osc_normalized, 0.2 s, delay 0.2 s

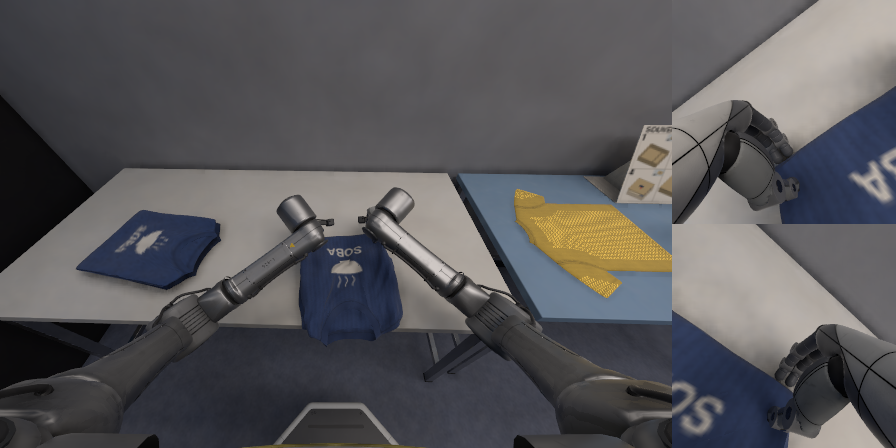R 672 -128 31, -9 -1 -100, 99 10 -9, 33, tips 14 25 134, 25 74 135, 7 75 135, -11 74 131. L 647 94 30, -9 -1 -100, -99 -11 9, 27, tips 15 -31 133, 25 -74 135, 7 -74 135, -11 -74 132. Base. Head 0 46. Camera 136 0 645, 69 0 -72, 0 -100 0

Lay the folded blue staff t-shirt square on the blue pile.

[0.000, 0.001, -0.019, 0.000, 0.000, 0.000, 0.38, -0.002, -0.017, 0.008, -0.002, 0.012, 0.001, 0.000, 0.005, 0.006, 0.000, 0.000, 0.000, 0.000, 0.000, -0.011, 0.000, 0.000, 0.000, 0.38, -0.001, 0.017, 0.004, 0.000, -0.004, 0.006, 0.000, -0.006, 0.004, 0.000, -0.017, 0.000, 0.000, 0.000, 0.000, 0.000, 0.000]
